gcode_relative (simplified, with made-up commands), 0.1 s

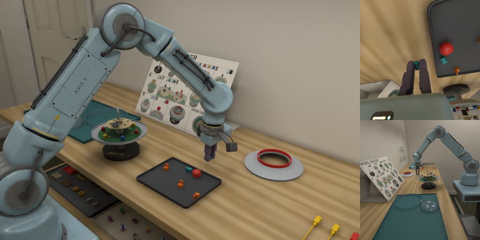R 558 -144 46, 0 9 -100, -100 4 0, 11. Base. Camera -133 -666 552, 67 62 -41, 68 -74 0

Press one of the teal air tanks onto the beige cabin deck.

G91 G1 X3.3 Y19.5 Z9.3 A-5.2 B0.2 C1.9 S0.0
